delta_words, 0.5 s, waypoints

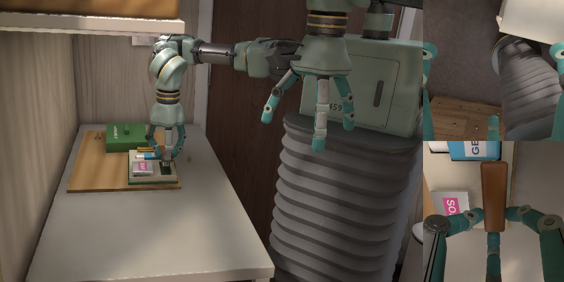R -98 410 996, -1 100 3, 95 2 -33, 29, tips 0 -21 146, 21 12 146, -19 11 146. L 178 195 629, 0 100 0, -81 0 58, 142, tips 0 82 147, 71 -41 147, -71 -41 147. Base. Camera 488, 2 34 94, 100 -6 0

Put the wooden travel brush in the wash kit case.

R right 3 down 9 near 16 tipaway 0 close 15t500507497i491493496m508496497 L right 0 tipaway 0 B500500500
